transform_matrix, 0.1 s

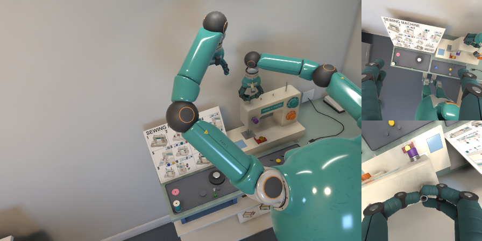R 577 -26 301, 8 -1 -100, 34 94 2, 1, tips 0 -11 129, 12 8 130, -12 8 131. L 423 230 601, 27 6 -96, 14 -99 -2, 126, tips 0 75 145, 12 -74 147, -12 -74 147. Base. Camera -361 497 1136, 75 -12 -65, -30 -94 -17
right matrix: -0.938 0.336 0.079 0.577 0.337 0.942 -0.008 -0.026 -0.078 0.019 -0.997 0.301; gripper: 0.001; thumb: 0.000 -0.011 0.129; index: 0.012 0.008 0.130; middle: -0.012 0.008 0.131
left matrix: 0.951 0.142 0.273 0.423 0.130 -0.990 0.063 0.230 0.279 -0.025 -0.960 0.601; gripper: 0.126; thumb: 0.000 0.075 0.145; index: 0.012 -0.074 0.147; middle: -0.012 -0.074 0.147
base: 0.000 0.000 0.000

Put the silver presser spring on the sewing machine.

right matrix: -0.938 0.336 0.079 0.577 0.336 0.942 -0.008 -0.026 -0.078 0.019 -0.997 0.299; gripper: 0.000; thumb: 0.000 -0.008 0.128; index: 0.012 0.007 0.129; middle: -0.012 0.007 0.131
